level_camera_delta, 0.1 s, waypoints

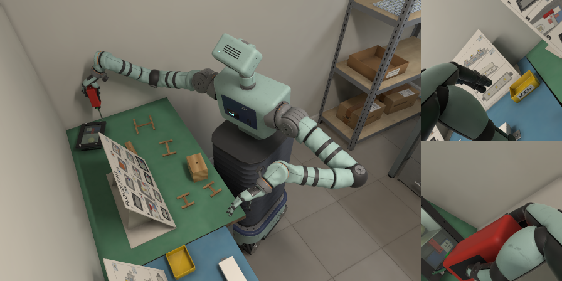R -619 925 1248, -1 100 -1, -99 -1 -16, 36, tips 15 14 104, 17 62 105, 2 62 105. L 64 1016 637, -38 89 -24, 74 45 50, 81, tips 13 10 103, 18 -89 104, 3 -89 105. Base. Camera 1165, -3 71 70, 100 4 0

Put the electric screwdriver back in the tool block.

R567477468501480499485t500528493i500483496m501490496 L501500499500500500500t500500500 B500500500
